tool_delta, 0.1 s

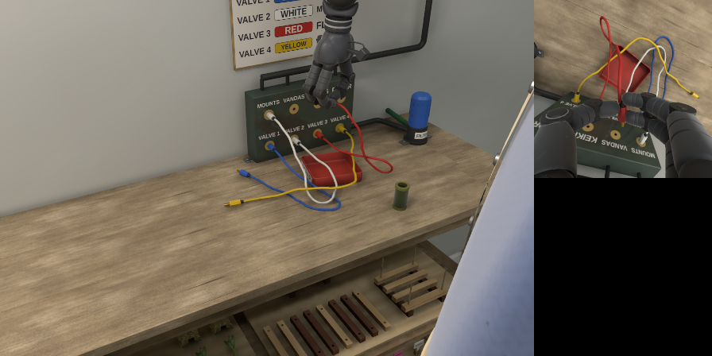R 137 459 1106, -6 100 6, -72 0 -70, 6, tips 0 -17 159, 15 8 161, -15 14 161. Camera 650, -1 52 86, 100 3 0

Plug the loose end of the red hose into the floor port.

R499443507503500521494t500504498i500495497m500497499
